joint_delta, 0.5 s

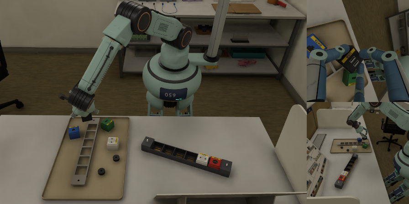R joints 38 48 81 -30 73 -157, 271 -418 112, -65 -20 -73, -58 75 32, 32, tips 0 -28 147, 10 6 141, -25 21 147. Torso joints 244. Base. Camera 1164 -128 855, -79 2 -62, 1 100 2

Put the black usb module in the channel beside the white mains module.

R445537402735696768485t500513496i500500500m511481494 B500500500
